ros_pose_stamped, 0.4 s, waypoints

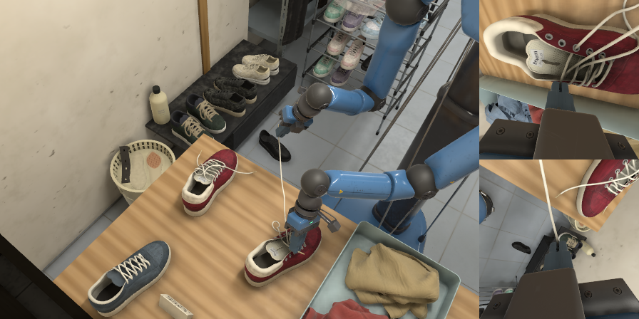R 409 -294 979, 25 -35 -90, 83 -40 39, 2. L 609 35 924, 36 25 -90, -93 -2 -38, 2. Base. Camera 1045 342 2039, -35 -47 -81, -82 57 2
right_pose: {position: {x: 0.4089, y: -0.2945, z: 0.9792}, orientation: {x: 0.838, y: 0.500, z: 0.020, w: 0.218}}
right_gripper: {position: 0.0025}
left_pose: {position: {x: 0.6087, y: 0.0355, z: 0.9242}, orientation: {x: -0.711, y: 0.666, z: -0.047, w: 0.220}}
left_gripper: {position: 0.0021}
base: {forward: 0.0000, left: 0.0000, turn_left: 0.000}

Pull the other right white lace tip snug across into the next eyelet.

right_pose: {position: {x: 0.4089, y: -0.2938, z: 0.9800}, orientation: {x: 0.837, y: 0.501, z: 0.017, w: 0.221}}
right_gripper: {position: 0.0000}
left_pose: {position: {x: 0.6009, y: 0.0592, z: 0.9392}, orientation: {x: -0.699, y: 0.668, z: -0.030, w: 0.254}}
left_gripper: {position: 0.0000}
